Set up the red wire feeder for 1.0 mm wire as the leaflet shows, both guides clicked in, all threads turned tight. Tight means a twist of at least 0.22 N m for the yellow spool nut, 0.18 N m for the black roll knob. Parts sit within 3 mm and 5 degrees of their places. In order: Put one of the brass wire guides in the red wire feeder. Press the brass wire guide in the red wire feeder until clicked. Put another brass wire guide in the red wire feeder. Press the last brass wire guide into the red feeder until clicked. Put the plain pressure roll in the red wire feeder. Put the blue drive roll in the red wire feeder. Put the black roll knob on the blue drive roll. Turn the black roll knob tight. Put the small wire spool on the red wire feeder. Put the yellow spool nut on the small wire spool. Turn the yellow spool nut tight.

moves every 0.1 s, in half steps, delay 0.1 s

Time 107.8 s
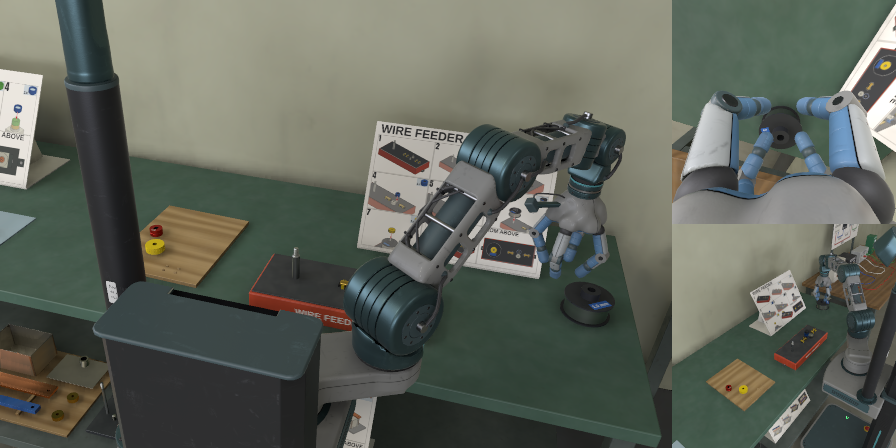C531 R624675505499600500555500583053t500464657i536500657m500536658r464500657e567603462

R568520503501462498500
R564518501501464498500
R551514502501472498500
R536510501500480500500
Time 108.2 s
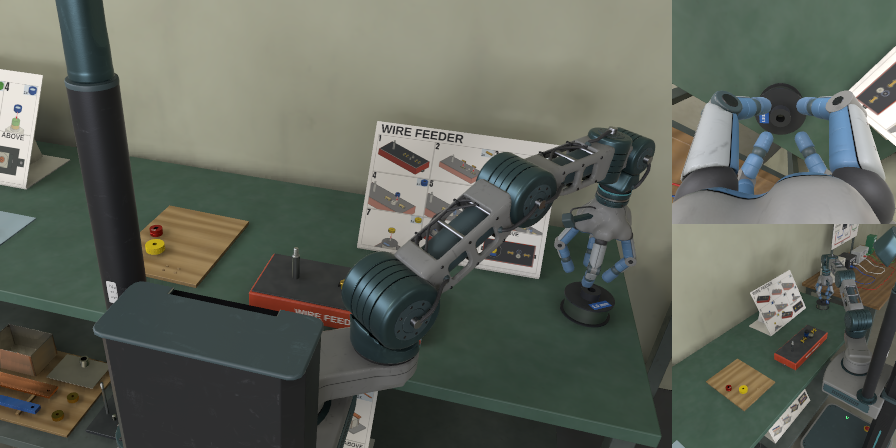C531 R637679505499600500533500595053t500464657i536500657m500536658r464500657e576617466

R519506501e517548511
R508502501501496498500
R504498501
Re500512504
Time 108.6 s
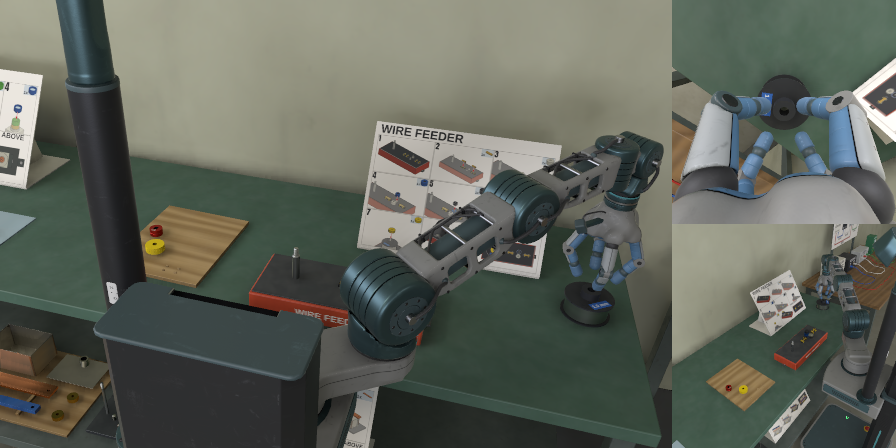C531 R640680505500600500528500596053t500464657i536500657m500536658r464500657e578623468

Re500514506
Re500514506
hold
hold
